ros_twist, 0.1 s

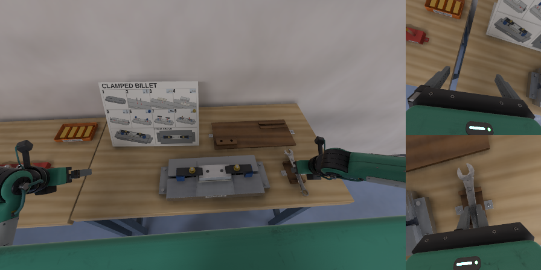R 424 -424 886, 35 2 -94, -4 -100 -4, 17. L 410 429 1004, 51 3 -86, 6 -100 0, 110. Base. Head -4 52. Camera 127 -7 1543, 61 -4 -79, -7 -100 0

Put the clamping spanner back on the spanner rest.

right_twist: {linear: {x: 0.002, y: -0.002, z: -0.005}, angular: {x: 0.00, y: 0.00, z: 0.00}}
right_gripper: {position: 0.000}
left_twist: {linear: {x: 0.000, y: 0.000, z: 0.000}, angular: {x: 0.00, y: 0.00, z: 0.00}}
left_gripper: {position: 0.110}
cmd_vel: {linear: {x: 0.000, y: 0.000}, angular: {z: 0.00}}
head: {pan: 0.00, tilt: 0.00}
